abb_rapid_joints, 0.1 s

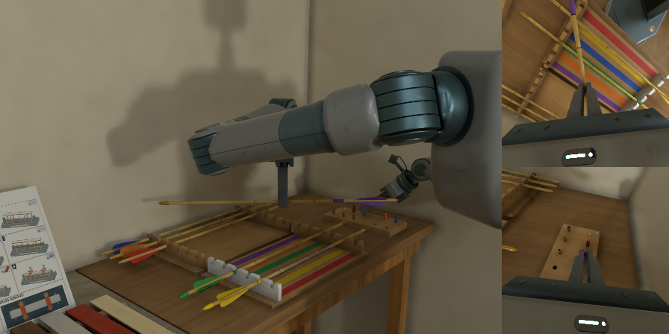R joints 33 29 -31 83 46 -51 -8, 794 -215 32, 65 38 -66, 50 -87 0, 9. L joints 70 33 -70 95 75 -99 127, 636 180 147, -1 -2 -100, -94 34 0, 7. Torso joints 823. Base. Camera -620 803 581, 90 -38 -23, -39 -92 0
T_ROB_R: MoveAbsJ [33.4,28.5,-31.5,83.1,45.6,-51.1,-7.7], vmax, fine, tool0;
T_ROB_R: g_MoveTo 8.5;
T_ROB_L: MoveAbsJ [70.1,33.3,-70.1,94.9,74.8,-98.9,127.5], vmax, fine, tool0;
T_ROB_L: g_MoveTo 7.5;
Set_torso [823.2];
Set_base [0.0,0.0,0.0];

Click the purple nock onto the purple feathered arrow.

T_ROB_R: MoveAbsJ [34.1,29.3,-30.7,86.5,45.2,-54.2,-4.9], vmax, fine, tool0;
T_ROB_R: g_MoveTo 0.0;
T_ROB_L: g_MoveTo 0.5;
Set_base [0.0,-0.1,0.0];
